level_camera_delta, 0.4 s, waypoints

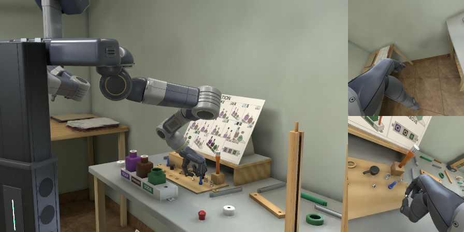R 85 511 1494, 0 100 0, 100 0 0, 2, tips 17 34 106, 18 58 108, 6 44 71, -10 41 63, -21 40 57. L -577 235 1943, 0 100 0, -45 0 -89, 96, tips 15 12 123, 21 -106 124, 4 -106 125, -13 -107 122, -28 -104 102. Base. Camera 564, 0 17 99, 100 0 0

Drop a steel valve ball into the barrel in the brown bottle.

R425452524500476500498t500501499i500498499m500500500r500500500l500500500 L500500500500500500500 B500500500
